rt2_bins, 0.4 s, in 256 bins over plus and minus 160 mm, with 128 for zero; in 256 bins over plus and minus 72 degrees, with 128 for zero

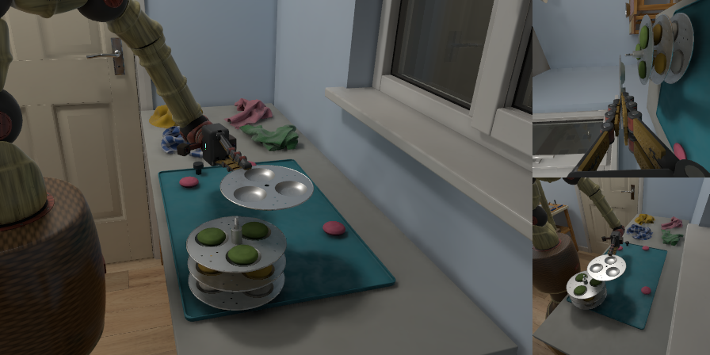R 510 -118 189, 4 -100 -1, 1 1 -100, 2. Base. Camera 94 -964 617, 44 79 -43, 88 -48 3

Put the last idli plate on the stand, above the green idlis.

0 102 95 139 128 129 100 255 128 128 128
